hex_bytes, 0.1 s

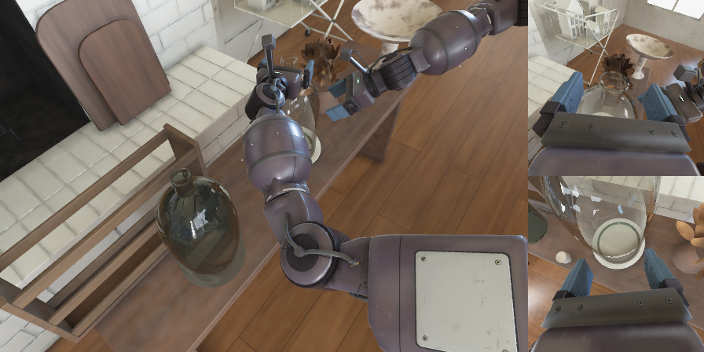R 153 629 722, -77 62 15, 17 -2 98, 82. L 32 511 725, 34 13 93, 94 -1 -34, 94. Camera 839, -5 79 61, 100 6 0

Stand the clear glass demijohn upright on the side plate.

7BF7FE76D800800800000866842755800800800000
